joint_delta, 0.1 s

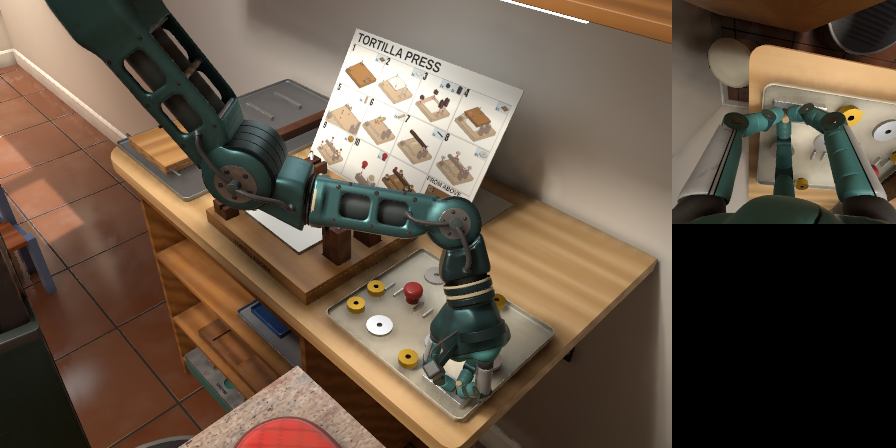R joints 45 27 58 -36 -66 -112, 399 -381 34, 0 1 -100, 23 97 1, 4, tips 0 -9 152, 11 6 152, -8 5 152. Torso joints 839. Base. Camera -37 -720 723, 45 65 -61, 82 -57 -1

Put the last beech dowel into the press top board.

R500498513503492494496t500514492i482490489m518490488 B500500500
